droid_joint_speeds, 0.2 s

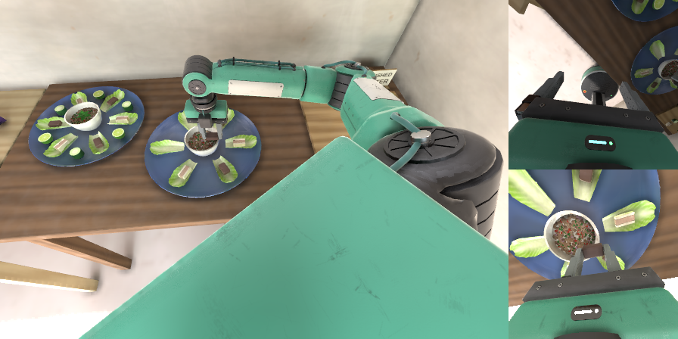R joints 55 47 -63 107 68 -96 93, 553 -248 94, 0 0 -100, -65 -76 0, 39. L joints 104 40 -89 94 101 -99 55, 610 203 350, 0 0 -100, 0 -100 0, 110. Torso joints 686. Head -40 58. Camera 109 -45 642, 40 -34 -85, -64 -77 0

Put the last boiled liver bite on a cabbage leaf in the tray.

[0.26, -0.74, -0.09, -0.76, -0.10, -0.09, -0.24, 0.66, 0.00, 0.00, 0.00, 0.00, 0.00, 0.00, 0.00, 0.00, 0.000, 0.00, 0.00]
